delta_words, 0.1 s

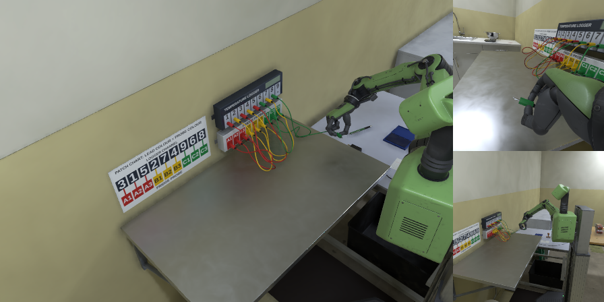R 354 964 1175, -9 85 -53, -96 -21 -16, 2, tips 17 34 106, 18 57 107, 7 45 63, -10 43 56. Base. Camera 1030, -5 65 76, 100 8 0

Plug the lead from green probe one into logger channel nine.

R up 2 tipaway 0 close 2t501511495i502489494m500500500r500500500 B500500500
